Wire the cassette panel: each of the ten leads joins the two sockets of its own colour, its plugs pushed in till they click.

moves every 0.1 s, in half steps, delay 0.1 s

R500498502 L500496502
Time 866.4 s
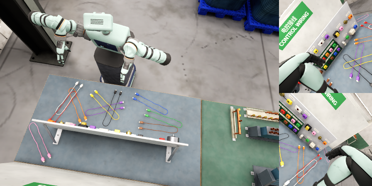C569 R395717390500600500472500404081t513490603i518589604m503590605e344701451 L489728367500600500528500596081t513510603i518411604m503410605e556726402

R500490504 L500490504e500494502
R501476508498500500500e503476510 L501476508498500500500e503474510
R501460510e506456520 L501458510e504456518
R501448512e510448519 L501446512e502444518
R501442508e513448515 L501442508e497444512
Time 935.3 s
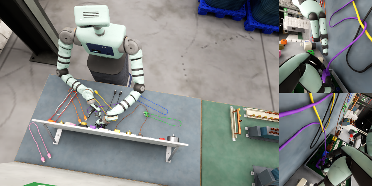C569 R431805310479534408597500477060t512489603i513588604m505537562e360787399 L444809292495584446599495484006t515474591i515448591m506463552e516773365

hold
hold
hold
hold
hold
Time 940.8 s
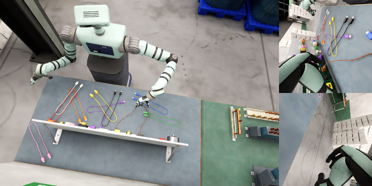C569 R301805387463586534432500427019t513517591i514561591m505536563e363803444 L522780329502587450600500503060t513511603i513412604m506464562e576748414

hold
R500498502500500500500
hold
hold
hold
hold
L498496502
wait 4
B500504500
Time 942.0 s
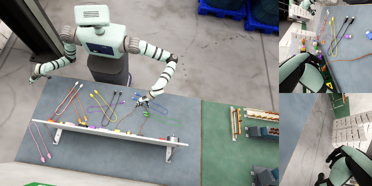C569 R301805387464586535431500428019t513517591i514561591m505536563e363803444 L522780329502587450600500503060t513511603i513412604m506464562e576747414

B500512500
B500521500
L508502501 B500529500
B499537500
B499543500
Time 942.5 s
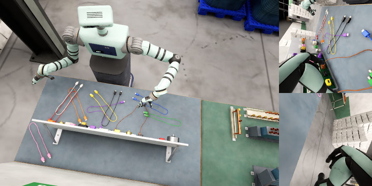C569 R308805386464587535431500428019t513517591i514561591m505536563e371803442 L529780328502587450600499503060t513511603i513412604m506464562e584747413

B500550500
R500496502 B500555500
B499560500
B499564500
B500567500
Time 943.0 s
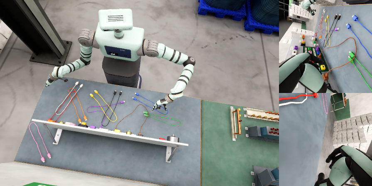C569 R337805382464587535431500428019t513517591i514561591m505536563e399803439 L558780324502587450600500503060t513511603i513412604m506464562e612747409

B500568500
B499569500
B499569500
B500567500
B500564500
